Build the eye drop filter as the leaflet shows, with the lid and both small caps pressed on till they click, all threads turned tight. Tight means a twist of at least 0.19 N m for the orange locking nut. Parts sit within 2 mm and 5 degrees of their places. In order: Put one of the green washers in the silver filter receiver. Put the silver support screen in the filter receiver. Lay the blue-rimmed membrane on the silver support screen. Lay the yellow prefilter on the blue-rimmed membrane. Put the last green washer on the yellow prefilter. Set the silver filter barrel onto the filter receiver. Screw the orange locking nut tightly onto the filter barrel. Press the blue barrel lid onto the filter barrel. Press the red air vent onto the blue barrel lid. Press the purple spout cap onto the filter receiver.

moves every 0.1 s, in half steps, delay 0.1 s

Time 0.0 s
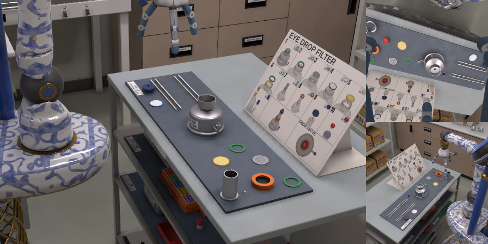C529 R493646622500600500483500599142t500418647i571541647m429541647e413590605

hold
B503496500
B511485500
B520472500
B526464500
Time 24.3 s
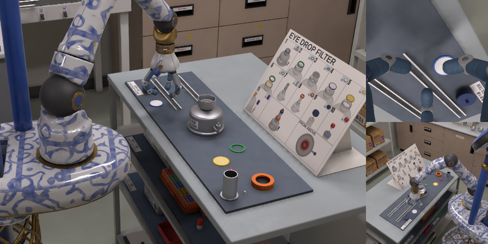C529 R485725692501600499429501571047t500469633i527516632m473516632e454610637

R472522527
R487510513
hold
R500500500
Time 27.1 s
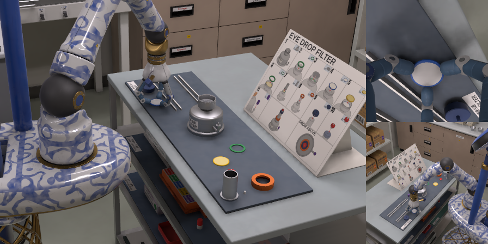C529 R481732696500600500428500570040t500472633i524514632m476515633e454613641

R523440476
R545444455
R562450440
R566452436
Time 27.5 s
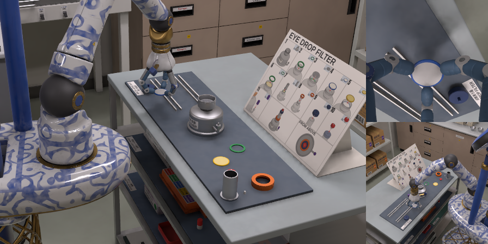C529 R488720689500600501428500570040t500472633i524514632m476515633e454607632

R566454436
R566454436
R568456435497500499500
R568460435
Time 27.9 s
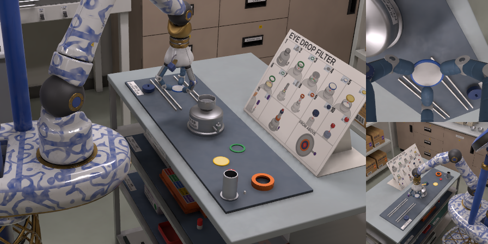C529 R503710676500600501428499570040t500472633i524514632m476515633e457603623

R568464435
R564470439
R551478450
R537486465
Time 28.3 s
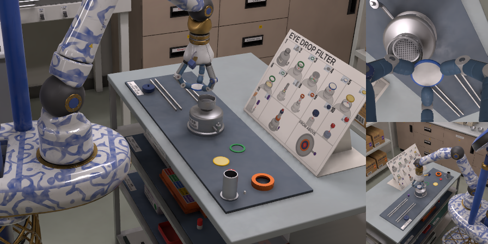C529 R517702662500600500428500570040t500472633i524514632m476515633e460602617

R521492480
R510496489
hold
hold
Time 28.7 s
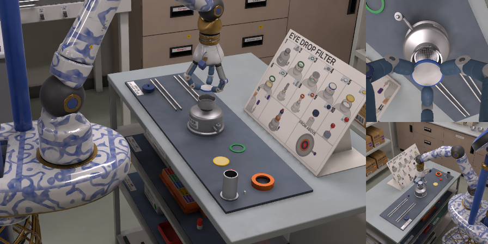C529 R521701658500600500428500570040t500472633i524514632m476515633e461602616

hold
R501514502
R501528502
R499530503
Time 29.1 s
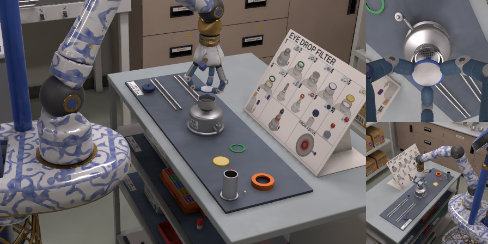C529 R521704658500600499428500570040t500472633i524514632m476515633e462603617

R498524501
R499522498
R499520498
R500512500
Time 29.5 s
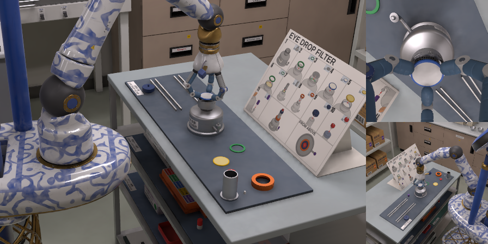C529 R521709658500600499428500570040t500472633i524514632m476515633e463604618

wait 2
Rt500505498i495496497m506497497
Rt500502499i498499499m502499499
Rt500499500i501500500m499500500
Rt500498500i501501500m499501500
Rt500497500i502501500m498501500
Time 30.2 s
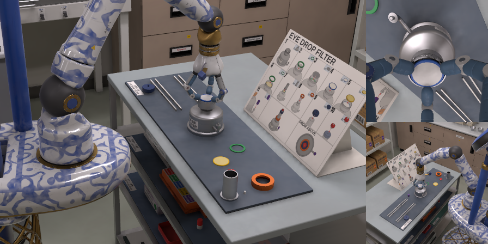C529 R521709658500600500428500570040t500472633i524514632m475515633e463604618

Rt500497500i503502500m497502500
Ri502501500
Rm497501500
R500498500
R501484494m500500501
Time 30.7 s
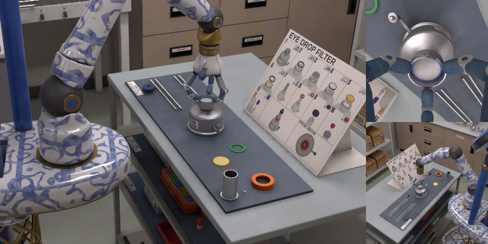C529 R521709659500600500428500570047t500469633i527516632m472516632e463604618

R503472482m501500500
R509478454
R513492426m501499500e490486473
R517504410e494488471
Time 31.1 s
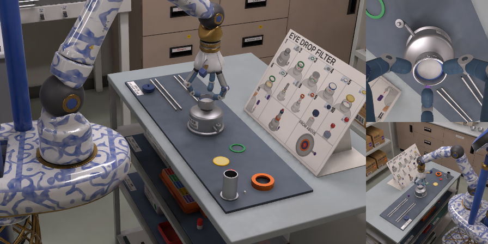C529 R522705652500600500428500570047t500469633i527516632m472516633e461601613

R516512405
R518528407500500500500
R516542412
R516554420
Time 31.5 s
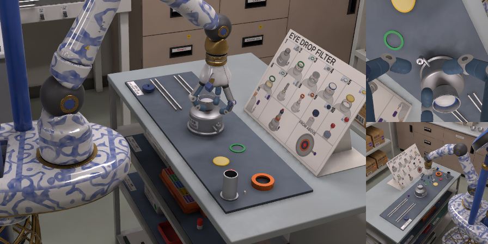C529 R526710632500600500428500570046t500469633i527516632m473516633e463601607

R515560425
R513560431
R511556439
R508542455
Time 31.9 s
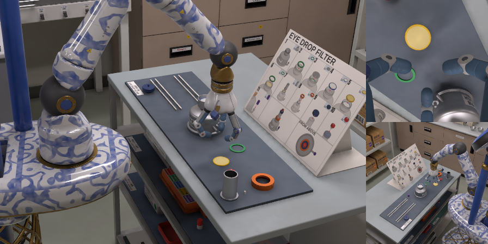C529 R529722616500600500428500570046t500469633i527516632m473516633e471605603

R505526471
R502512485
hold
hold
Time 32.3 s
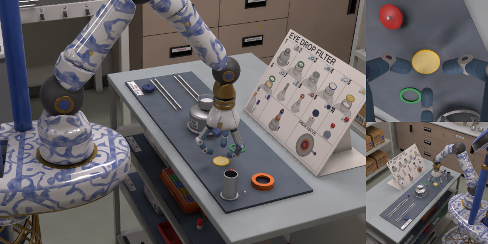C529 R530728611500600500428500570046t500469633i527516632m473516633e474606602

hold
R502510499
R503522498
R503526498
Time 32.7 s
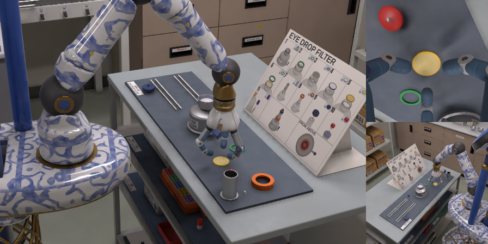C529 R531730610500600500428500570046t500469633i527516632m473516633e475607602

R502522499
R500520500
R500518500
R500510500
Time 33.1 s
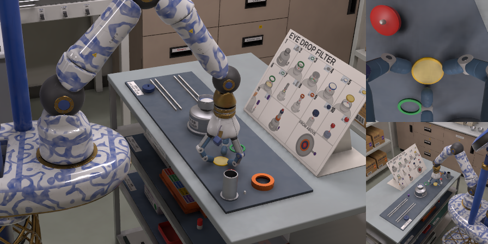C529 R531734610500600500428500570046t500469633i527516632m473516633e478609603

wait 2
Rt500501500i498499500m503498500
Rt500504500i496497500m505497500
hold
Rt500503500i497498500
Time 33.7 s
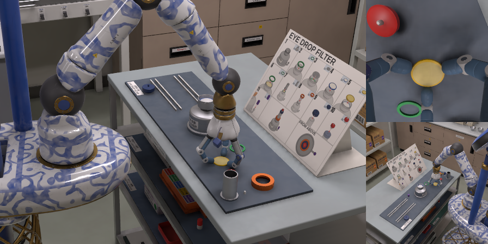C529 R531735610500600500428500570040t500471633i524514632m476514633e478609603

Rt500502499i498499499m502499499
Rt500504498i495498497m505497497
Rt500506497i492496496m508495495
hold
R500498500
R500484500i492496496
R498466501
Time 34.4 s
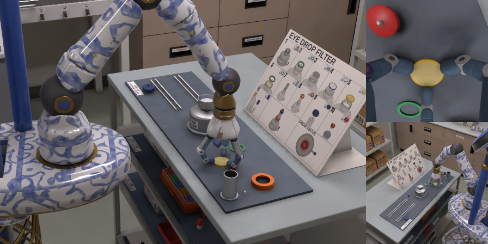C529 R531734610500600500428500570040t500472633i524514633m476514633e477609602

R496446512500502500500e465476508
R494434528500504500500
R490434556
R486438579500504500500
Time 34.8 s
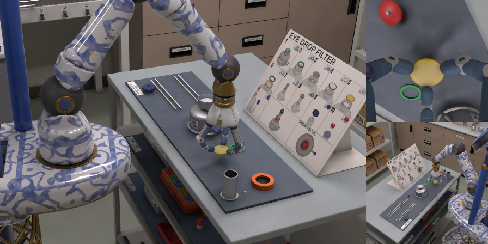C529 R530722615501600500429500571040t500472633i524514633m476514633e469603604

R482442593
R481444594501504502500
R480448597501504502500
R481454599500504500500
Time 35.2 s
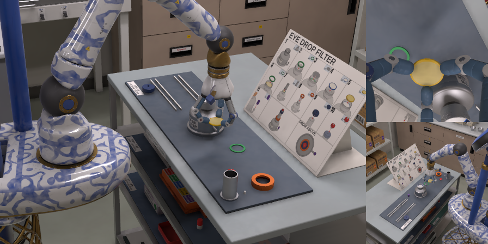C529 R526710634500600500432500573040t500472633i524514633m476514633e462601609

R482460596
R482468589501502502500
R487478567501502502500
R492486545
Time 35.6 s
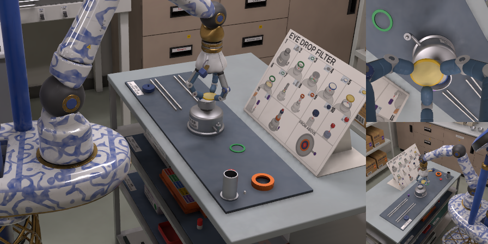C529 R522702654500600499433501574040t500472633i524514633m476514633e460602615

R496494524
R498498508
hold
hold
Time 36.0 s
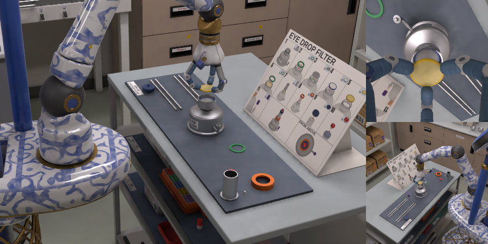C529 R521701658500600500433500574040t500472633i524514633m476514633e460602616

R500500500
R500500500500502500500
hold
hold
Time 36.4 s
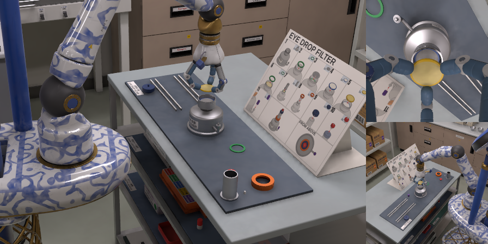C529 R521701658500600500434500575040t500472633i524514633m476514633e460602616

R500514500
R501526502
R501530502
R500526500
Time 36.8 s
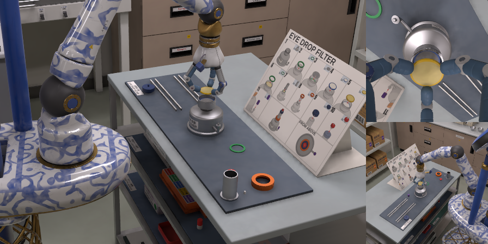C529 R521705659500600500434500575040t500472633i524514633m476514633e462603617

R500522500
R500520500m509496496e502504511
R500512500
hold
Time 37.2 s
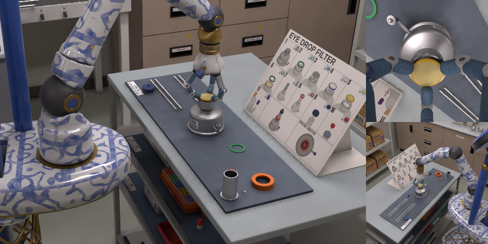C529 R521709659500600500434500575040t500472633i524514633m476514633e463604619

hold
Rt500503499i496498498m504498498
Rt500499500i499500500m501500500
Ri501500500m499500500
Rt500498500i502501500m498501500
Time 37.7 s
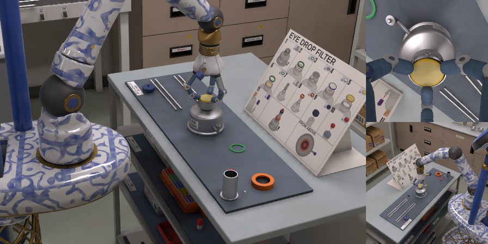C529 R521709659500600500434500575040t500471633i524514633m476514633e463604619

Rt500497500i503502500m497502500
Rt500497500i503502500m497502500
Rt500497500m497502500
Rt500499500i502501500
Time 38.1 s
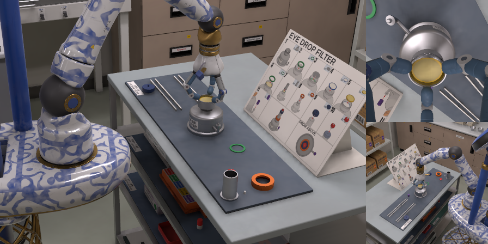C529 R521709659500600500434500575046t500468633i527515633m474515633e463604619

R502492496
R506476491i500500501m498501501
R521472473500502500500i499500500m499500500
R539484445t500501500m501500500
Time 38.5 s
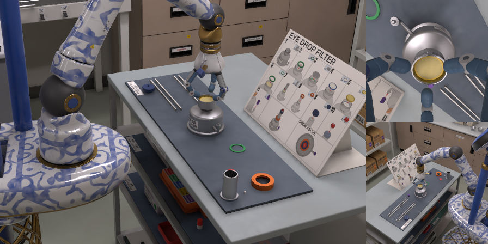C529 R523706656500600500434500575049t500468633i528516633m472516633e462603617

R554504427500504500500m501500500
R558520419500504500500
R559536421500504500500
R557548425500504500500
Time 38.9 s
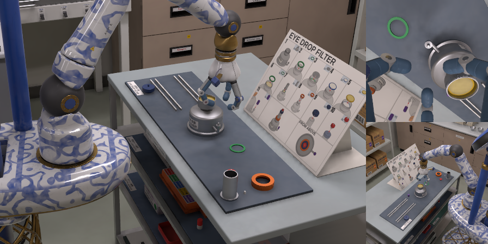C529 R535709640500600500436500577047t500468633i527516633m473516633e469606612

R547560436500504500500
R536570452501504497500
R522566470
R508552486499502498500
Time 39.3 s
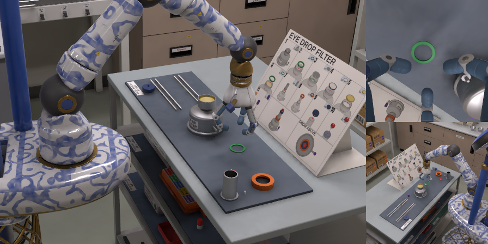C529 R543723629500600501438499579047t500468633i527516633m473516633e479612610

R502532496
hold
hold
hold
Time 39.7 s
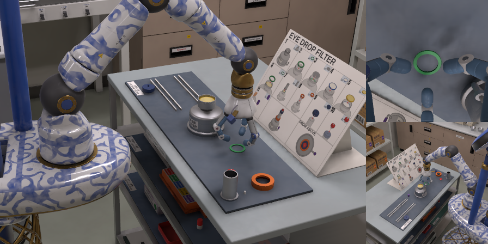C529 R543728628500600500439500579047t500468633i527516633m473516633e481614611

hold
R500512500
R499522498e508510509
R499526498e508512509
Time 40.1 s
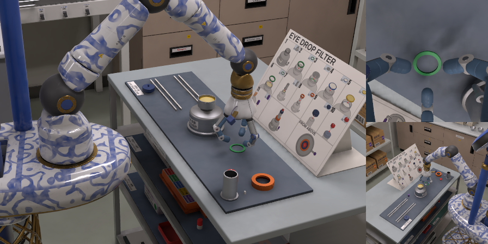C529 R543730628500600500439500579047t500468633i527516633m473516633e482615612

R500524500
R500520500
R500518500
hold
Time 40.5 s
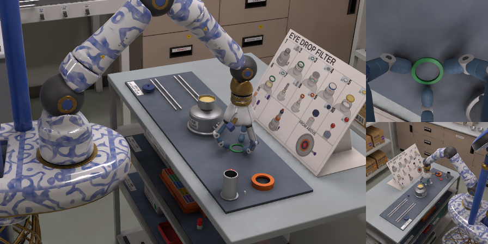C529 R543735628500600500439500579047t500468633i527516633m473516633e484617613

hold
hold
Rt500501500i498498500m502499500
R500500500t500504500i496497500m504497500
Ri496497500
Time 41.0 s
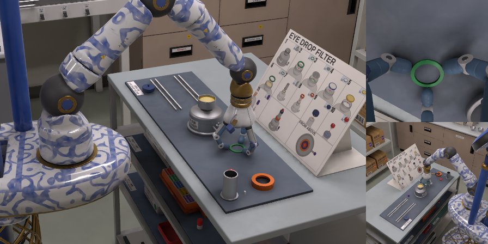C529 R543735628500600500439500579044t500470633i526515633m474515633e484618613

Ri496498500m504498500
Rt500502499i499500499m501499499
Rt500504498i496498498m504498498
R500498500t500506498i495497497m506497497
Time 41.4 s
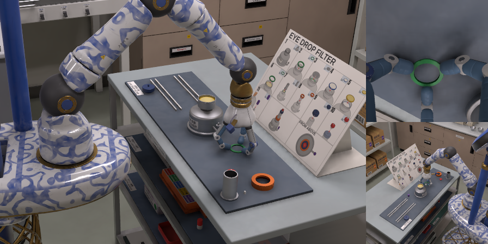C529 R543735628500600500439500579040t500472633i524514633m476514633e484617613

R500486500
R500470500
R500450500500502500500t500505497i494496497
R497434502m505496497
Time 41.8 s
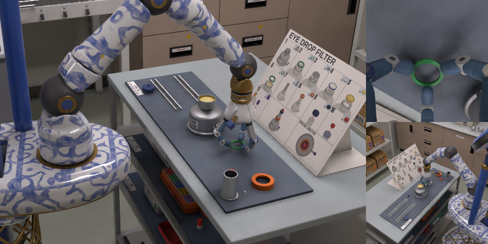C529 R543729628500600500439500579040t500472633i524514633m476515633e481615612

R486424516501504502500
R476420534m506496497
R462428552500504500500t500506497i493496496m507495496
R453442564498504501500t500507497i492495496
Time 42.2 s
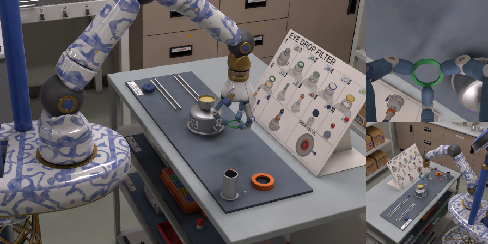C529 R538713635500600501441500581040t500472633i524514633m476514633e472607611

R445452571498504501500m508495496
R446460573501504502500
R447468570501504502500
R451474566e469490522
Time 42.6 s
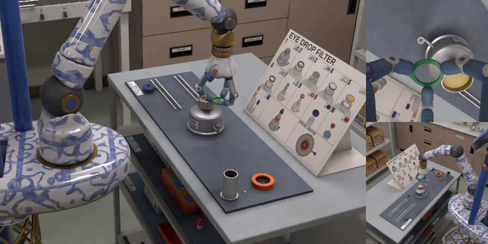C529 R527704650500600500444500583040t500472633i524514633m476514633e463603615

R463482551
R478490533500502500500
R491496515
R494498506
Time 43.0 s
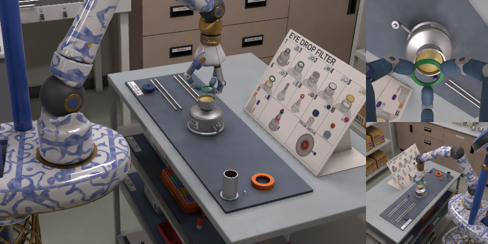C529 R521701658500600500445500583040t500472633i524514633m476515633e460602617

R498498501501500502500
hold
R500500500
hold
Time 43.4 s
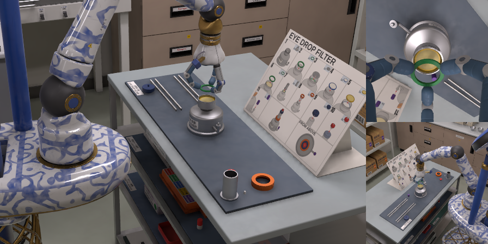C529 R521701658499600500445500583040t500472633i524514633m476515633e460602617

R500502500
R500514500
R500526500
R500528500
R500524500
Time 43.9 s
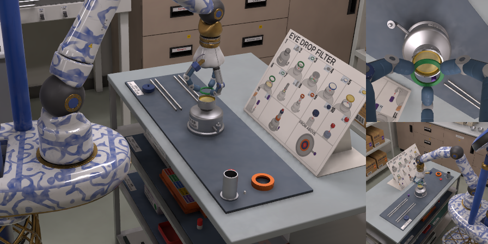C529 R521705658499600500445500583040t500472633i524514633m476515633e461603618

R500522500
R500520500
hold
R500502500
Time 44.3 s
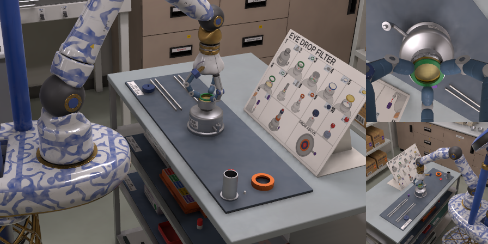C529 R521709658499600500445500583040t500472633i524514633m476515633e463604619

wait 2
Rt500503498i496497498m504497498
Rt500500501i499500500m501500500
Rt500499500i501501500m499501500
Rt500498500i502501500m498501500
Rt500497500i503501500m497501500
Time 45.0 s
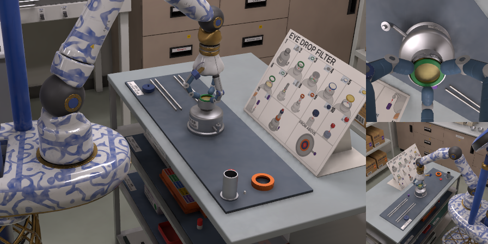C529 R521709659499600500445500583042t500471633i525515633m475515633e462604619

Rt500497500i502501500m497501500
hold
Rt500498500
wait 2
R501492494
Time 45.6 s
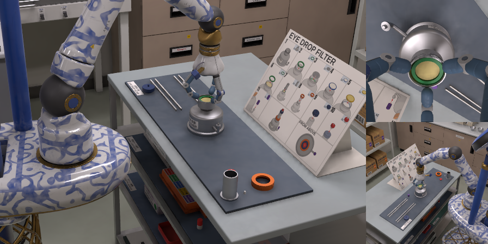C529 R521709659499600500445500583047t500468633i527515633m473516633e462604619

R502476485
R505472459t500501500
R509486426500502500500
R512500401t500501499
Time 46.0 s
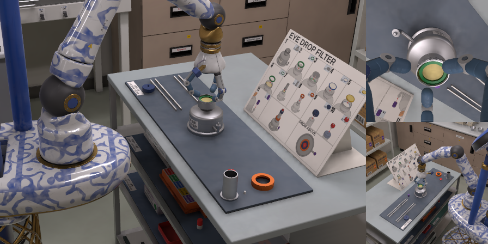C529 R522705650500600500445500584047t500468633i527515633m473516633e460601614

R514506390500502500500t500500499
R514508390
R514510390497504499500
R515510387
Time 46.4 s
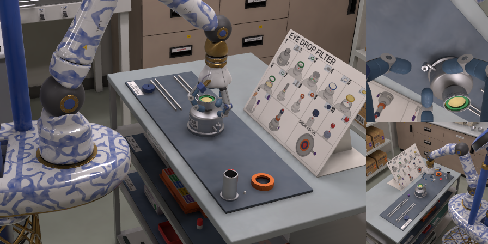C529 R525707626500600500447500585047t500468632i527515633m473516633e460599606

R515510387
R516510389500502500500
R514510390e510502475
R514510390499502498500
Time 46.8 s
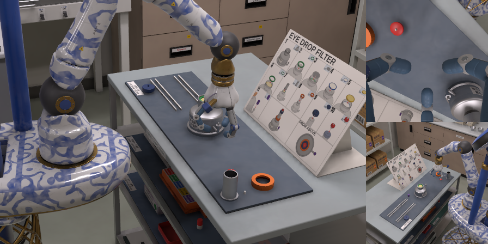C529 R529709602500600501448499585047t500468632i527515633m473516633e462599599

R516510389497504499500
R514508390
R514508397
R513508414499502498500
